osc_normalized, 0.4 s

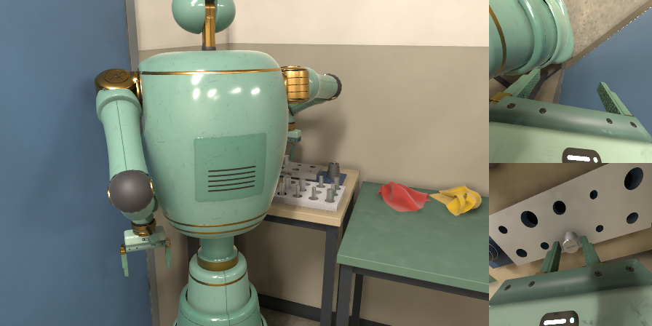R 507 -440 914, 0 0 -100, 72 70 0, 38. L 34 205 774, 0 0 -100, 0 100 0, 110. Base. Camera -1053 256 1448, 90 -29 -31, -31 -95 0

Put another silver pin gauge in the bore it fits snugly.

[-0.170, 0.023, 0.227, 0.008, 0.008, 0.014, 0.30, 0.000, 0.000, 0.000, 0.000, 0.000, 0.000, -1.00, 0.000, 0.000, 0.000]
